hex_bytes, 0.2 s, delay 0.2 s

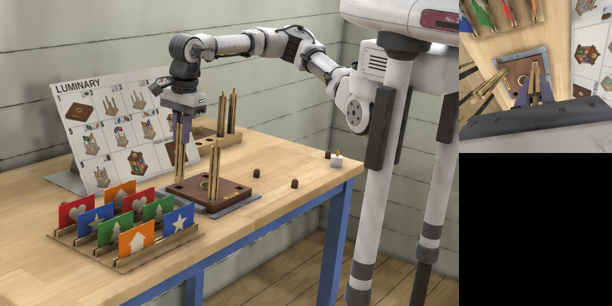R -85 507 1532, -1 100 0, -80 -1 60, 18. Base. Camera 1509, 2 33 94, 100 -7 0

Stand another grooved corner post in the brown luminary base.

8077FC853800800800FFF800800800
